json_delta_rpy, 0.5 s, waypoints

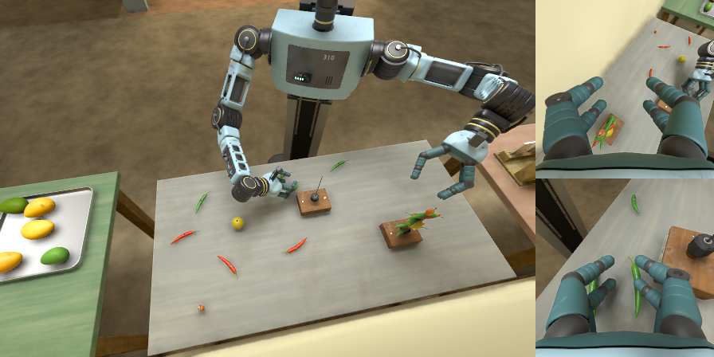R 406 -23 900, -58 58 -57, 71 70 0, 25, tips 19 -21 131, 19 21 132, -19 21 131, -19 -21 131. L 527 312 1214, 63 -44 -64, -57 -82 0, 55, tips 19 35 131, 19 -36 131, -19 -35 131, -19 35 131. Base. Camera 889 -2 1719, -51 -11 -86, -21 98 0

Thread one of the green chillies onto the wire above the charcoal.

{"right": {"position": {"x": 6.0, "y": 12.3, "z": -15.2}, "thumb": {"thumb_x": 0.0, "thumb_y": -0.1, "thumb_z": 0.0}, "index": {"index_x": 0.0, "index_y": 0.1, "index_z": -0.1}, "middle": {"middle_x": 0.0, "middle_y": 0.3, "middle_z": 0.0}, "ring": {"ring_x": 0.0, "ring_y": -0.1, "ring_z": -0.1}}, "left": {"position": {"x": 0.3, "y": 0.2, "z": -0.2}, "grip": 0.50, "thumb": {"thumb_x": 0.0, "thumb_y": -0.2, "thumb_z": 0.0}, "index": {"index_x": 0.0, "index_y": 0.3, "index_z": 0.0}, "middle": {"middle_x": 0.0, "middle_y": 0.3, "middle_z": 0.0}, "ring": {"ring_x": 0.0, "ring_y": 0.6, "ring_z": 0.5}}}
